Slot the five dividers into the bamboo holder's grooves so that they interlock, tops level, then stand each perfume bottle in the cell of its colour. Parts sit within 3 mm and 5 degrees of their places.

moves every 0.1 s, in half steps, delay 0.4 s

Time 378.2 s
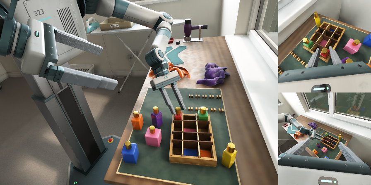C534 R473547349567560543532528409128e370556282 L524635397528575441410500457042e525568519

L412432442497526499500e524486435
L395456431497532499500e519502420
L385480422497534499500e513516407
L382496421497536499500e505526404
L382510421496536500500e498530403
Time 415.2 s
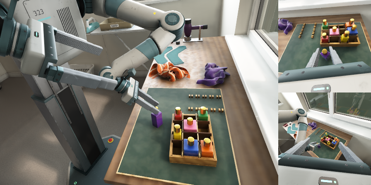C534 R473547349567560543532528409128e371556282 L501633403568573495493500400042e526554441

L499498503498500501460
hold
hold
hold
L499500503500500500466
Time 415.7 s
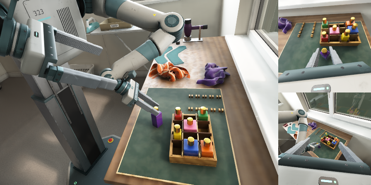C534 R473547349567560543532528410128e371556282 L501635403568573495493500400042e526556442

hold
L499496503
L499480503e505482496
L501456502
L506424495500504500500
L514400489500510500500e523404489
L533394473500520500500e530368492
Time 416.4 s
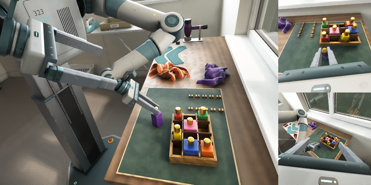C534 R473547349567560543532528410128e371556282 L501635403568573495493499400023e526556442

L551398458500532500500e533350509
L564414445500540500500e534362534
L571430439500544500500
L573446436499546498500
L575458435499546498500
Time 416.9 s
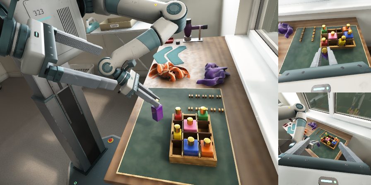C534 R473547349567560543532528410128e370556282 L503621401567574491488499401023e530542441

L573468436499548498500
L573476436500548500500
L573484436500548500500
L573494436500548500500
L572506437498548501500e516512574
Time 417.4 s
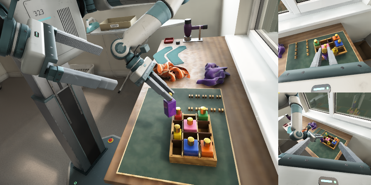C534 R473547349567560543532528410128e371556282 L517608388562574473460500409023e537519451

L570516437497548499500e514530566
L568534443497546499500e513560563
L563550447499542498500e508576549
L548562461500532500500e504586536
L531562476500520500500e500576518
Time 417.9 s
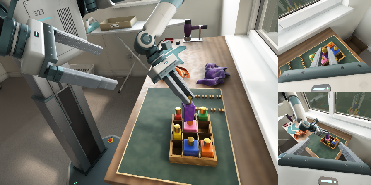C534 R473547349567560543532528410128e370556282 L532605375549574454432500427023e540511466

L515552490e498552505
L504538498e497538499
Le498518496
L496508502
hold
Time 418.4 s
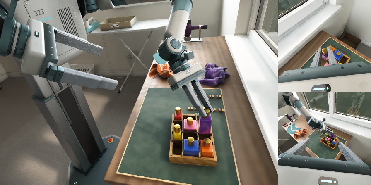C534 R473547349567560542532528409128e370556282 L544615364535574442415500448023e542524475

hold
hold
hold
L499502503498500501500
L499510503496500502500
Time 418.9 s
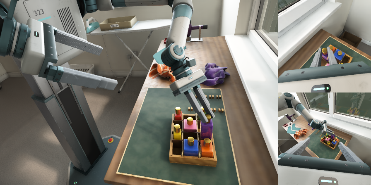C534 R473547349567560543532528409128e370556282 L545620364535574442414500449023e541529475

L499530503
L499548503e494546496
L499558503e492550493
L497558504e492546493
L499544503499500498500e493534490
L499530503
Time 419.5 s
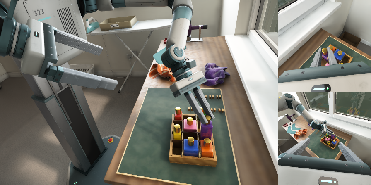C534 R473547349567560543532528409128e370556282 L545622364534573441414499449023e541531476

hold
hold
hold
L499500503500500500519
hold
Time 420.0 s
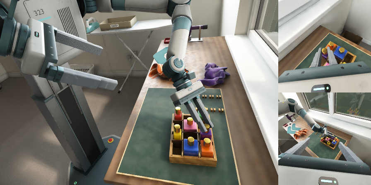C534 R473547349567560543532528409128e370556282 L545633364534573441414499449023e540539474

hold
hold
L497496504
L497480504
L497458504500500500509
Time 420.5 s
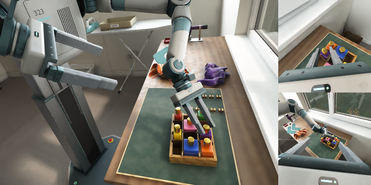C534 R473547349567560543532528409128e370556282 L545633364535573441414499449042e540540474

L494430512e510448511
L488408521500500500514e512434525
L480394532e512424534
L478388537500500500510e510420540
L477386540e508414539
Re503500501 L476390538500500500507e505416538
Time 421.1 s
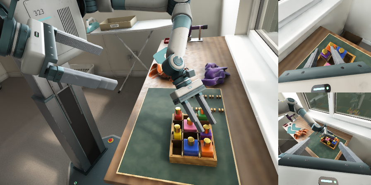C534 R473547349567560543532528410128e370556282 L544628364535573441414499449051e540536475

L479412535e501432530
L481438529
L488464521
hold
hold
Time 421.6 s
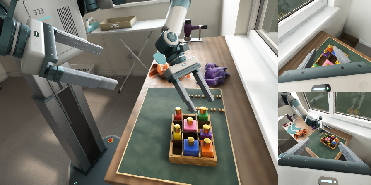C534 R473547349567560543532528410128e370555282 L540606371535573441414499449077e542520483

hold
hold
hold
hold
hold
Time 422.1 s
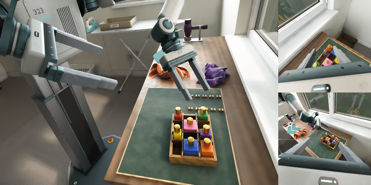C534 R473547349567560543532528410128e370555282 L538599374535573441414499449077e542514487

hold
hold
hold
hold
hold
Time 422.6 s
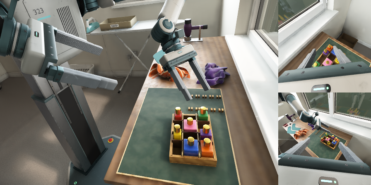C534 R473547349567560543532528409128e370555282 L538598374535573441414499449077e542514487

hold
hold
hold
hold
hold
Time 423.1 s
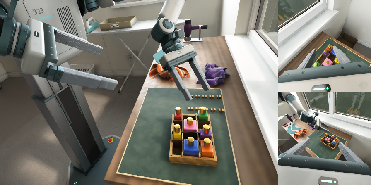C534 R473547349567560543532528409128e370555282 L538598374535573441414499449077e542514487

done
